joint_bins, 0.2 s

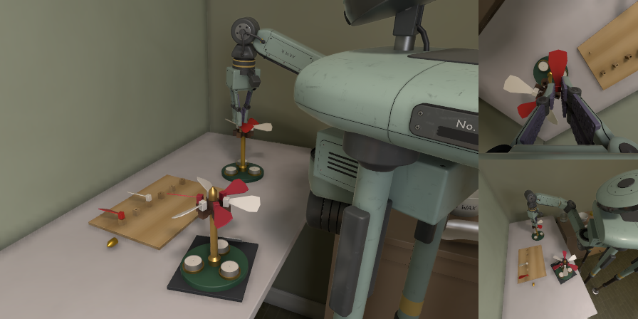R joints 68 110 -62 95 -67 111 -128, 669 -127 1062, 6 0 -100, 27 96 2, 10. Torso joints 589. Base. Camera -108 551 1362, 70 -60 -39, -65 -76 1

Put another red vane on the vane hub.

135 128 125 125 128 125 107 12 128 128 128 128
